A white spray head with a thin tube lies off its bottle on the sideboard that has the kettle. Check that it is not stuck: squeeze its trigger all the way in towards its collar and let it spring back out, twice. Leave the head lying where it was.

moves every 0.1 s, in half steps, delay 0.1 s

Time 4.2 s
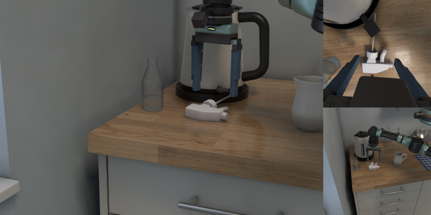C516 R527571512500600500581500442080e571519452

R500532500
R500522500
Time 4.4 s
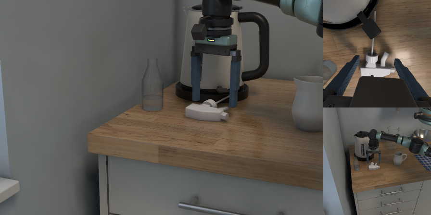C516 R527575512500600500581500442080e572521452

R500514500
R500508500
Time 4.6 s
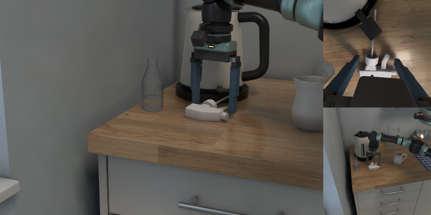C516 R527577512500600500581500441080e573522453

R500504500
hold
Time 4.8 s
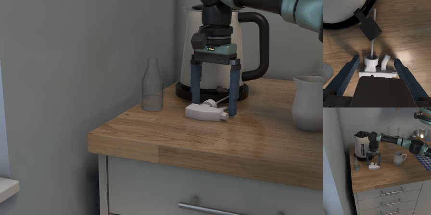C516 R527578512500600500581500442080e573522453

hold
R500500500500500500460
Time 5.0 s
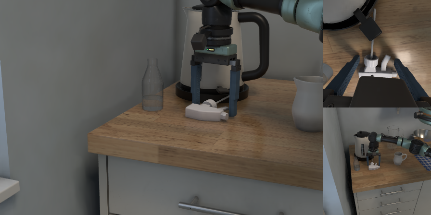C516 R527578512500600500581500442080e573522453

R500500500500500500460
R500500500500500500460
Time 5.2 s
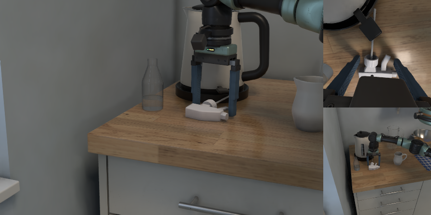C516 R527578512500600500581500441063e573522453

R500500500500500500469
hold
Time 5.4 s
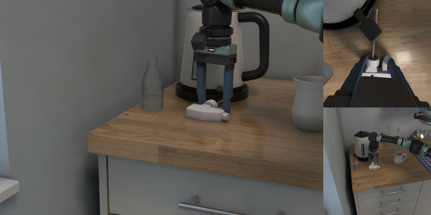C516 R527578512500600500581500441041e573522453

hold
hold
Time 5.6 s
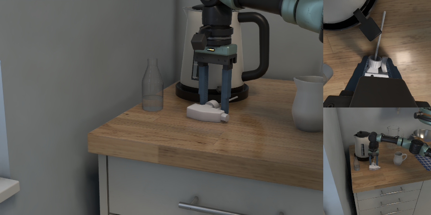C516 R527578512500600500581500442040e573522453

hold
R500500500500500500525
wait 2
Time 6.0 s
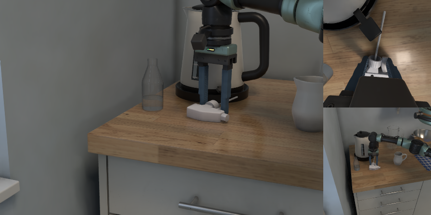C516 R527578512500600500581500442052e573522453

hold
hold
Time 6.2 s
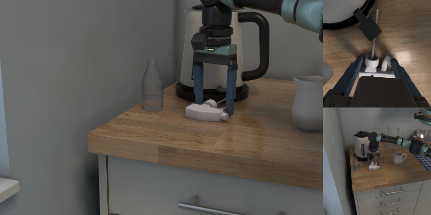C516 R527578512500600500581500442065e573522453

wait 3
R500500500500500500467
hold
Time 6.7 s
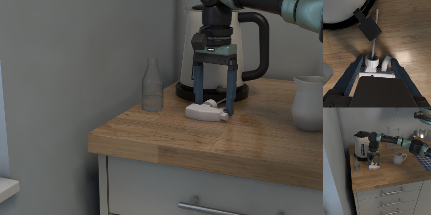C516 R527578512500600500581500442063e573522453

hold
hold
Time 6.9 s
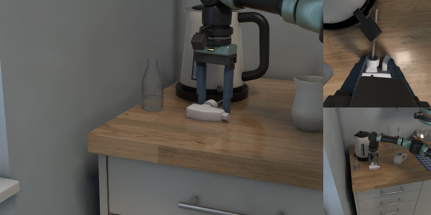C516 R527578512500600500581500441041e573522453

hold
hold
